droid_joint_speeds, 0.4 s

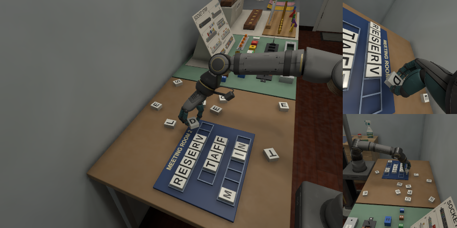R joints 63 46 62 78 -14 56 -58, 552 -121 63, 0 -7 -100, 71 71 -6, 26, tips 13 20 104, 18 58 105, 4 59 105. Torso joints 379. Base. Camera 360 379 556, 37 -67 -65, -90 -43 -6

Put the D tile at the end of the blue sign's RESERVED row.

[-0.12, 0.37, 0.11, -0.56, -0.17, 0.99, -1.23, 0.86, 0.000, 0.000, 0.000, 0.000, 0.000, 0.000, 0.000, -0.002, 0.000, 0.000, 0.000, 0.000, 0.000]
